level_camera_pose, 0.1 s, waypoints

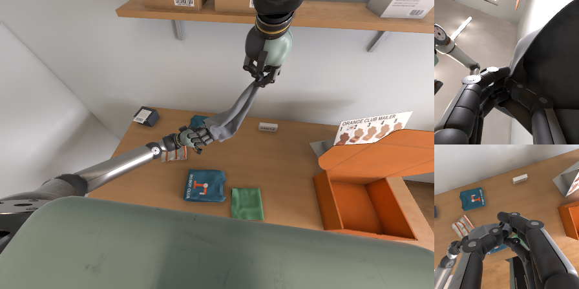R 121 236 376, 15 91 39, 93 0 -36, 0, tips 0 -3 143, 23 -5 144, 0 10 150, -23 -5 144. L -16 437 346, 86 -50 -7, 20 22 95, 0, tips 0 6 143, 23 -3 145, 0 -11 147, -23 -2 144. Base. Head 7 57. Camera 1633, 0 84 54, 100 0 0
R530559344515591539593500464000t500500500i500500500m500500500r500500500 L496609336586450493520522595000t500500500i500500500m500500500r500500500 B500500500 E500500

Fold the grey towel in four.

R530561344517592536590500457001t500506497m500484493r500501500 L494609336589454500519536592000t500495498m500507498
